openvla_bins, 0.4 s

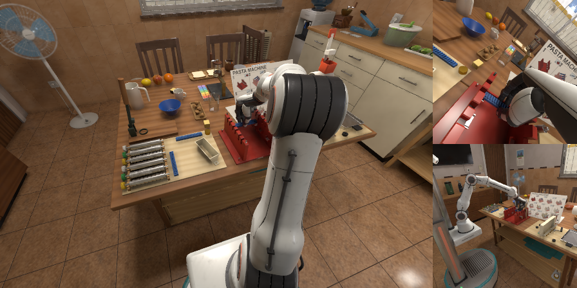R 141 -117 928, 2 71 71, -34 -66 67, 15, tips 23 48 177, 34 84 178, 9 84 177, -14 61 79, -31 60 72. Base. Head -18 46. Camera 675, 0 -70 -72

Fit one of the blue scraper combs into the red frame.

128 133 133 127 128 129 1 128 128 128 128 128 128 128 128 128 128 128 128 128 128 128 128 128 128 128 128
